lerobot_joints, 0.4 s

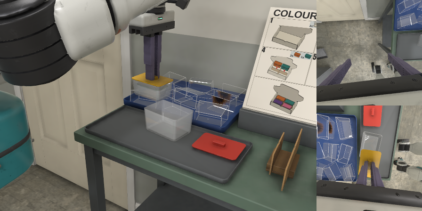R joints 109 26 -109 82 -71 82 -28, 523 -136 162, 0 1 -100, -98 19 0, 11. L joints 107 34 -93 80 103 -98 46, 527 200 233, 0 0 -100, 0 -100 0, 128. Torso joints 343. Base. Camera -192 -529 439, 81 42 -41, 47 -88 1
{"right_j1.pos": 109.2, "right_j2.pos": 25.8, "right_j3.pos": -109.5, "right_j4.pos": 81.7, "right_j5.pos": -71.0, "right_j6.pos": 82.0, "right_j7.pos": -27.5, "right_grip.pos": 9, "left_j1.pos": 106.8, "left_j2.pos": 34.3, "left_j3.pos": -93.5, "left_j4.pos": 79.5, "left_j5.pos": 102.7, "left_j6.pos": -98.4, "left_j7.pos": 45.9, "left_grip.pos": 100, "t1.pos": 342.7, "forward.pos": 0.0, "left.pos": 0.0, "turn_left.pos": 0.0}

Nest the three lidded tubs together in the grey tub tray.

{"right_j1.pos": 109.5, "right_j2.pos": 33.5, "right_j3.pos": -110.8, "right_j4.pos": 86.5, "right_j5.pos": -72.9, "right_j6.pos": 81.7, "right_j7.pos": -27.4, "right_grip.pos": 0, "left_j1.pos": 106.8, "left_j2.pos": 34.3, "left_j3.pos": -93.5, "left_j4.pos": 79.6, "left_j5.pos": 102.7, "left_j6.pos": -98.4, "left_j7.pos": 46.0, "left_grip.pos": 100, "t1.pos": 342.8, "forward.pos": 0.1, "left.pos": 0.1, "turn_left.pos": 0.0}
